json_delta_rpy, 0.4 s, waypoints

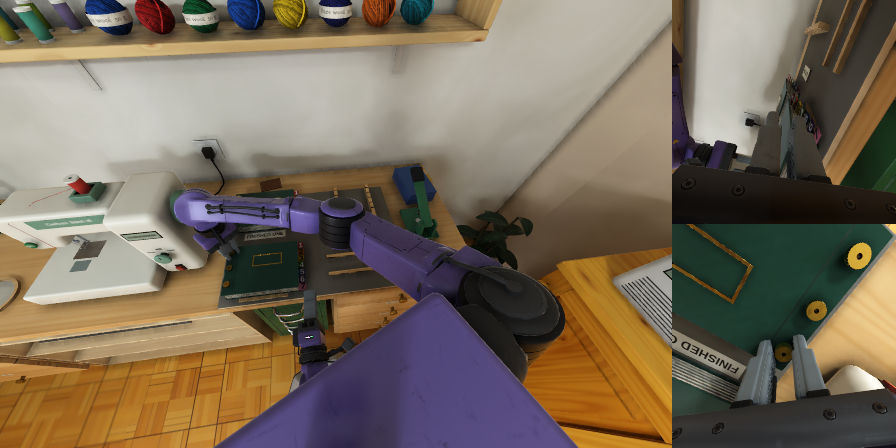R 564 62 825, -1 0 -100, -35 94 1, 21. L 318 -82 827, 91 -41 0, -4 -9 -99, 13. Base. Head -31 54. Camera 113 -38 1424, 50 -31 -81, -52 -85 0

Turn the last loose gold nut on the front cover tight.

{"right": {"position": {"x": -0.2, "y": -0.3, "z": -0.3}, "rotation": {"roll": 0.2, "pitch": -0.5, "yaw": 62.2}}, "left": {"rotation": {"roll": 0.0, "pitch": -0.1, "yaw": 0.0}}}
